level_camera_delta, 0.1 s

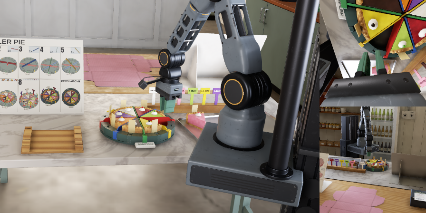R 73 612 1586, -1 100 0, -53 0 85, 16. Base. Camera 721, 3 36 93, 100 -8 0

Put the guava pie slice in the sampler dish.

R540500551500507500504 B500500500
